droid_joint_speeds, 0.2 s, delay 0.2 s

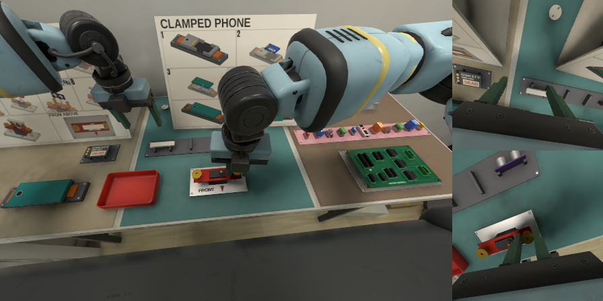R joints 134 23 -99 121 97 -81 105, 385 -52 54, -1 0 -100, -15 -99 0, 24. L joints 137 38 -104 95 -79 84 -126, 552 199 77, 0 0 -100, -1 -100 0, 80. Torso joints 318. Base. Camera 212 -7 404, 56 -6 -83, -10 -99 0

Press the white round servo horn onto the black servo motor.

[0.11, -0.04, -0.08, -0.02, 0.07, 0.05, 0.81, 1.00, 0.01, 0.01, 0.01, 0.00, 0.01, 0.01, 0.00, 0.27, -0.005, 0.000, 0.000, 0.00]
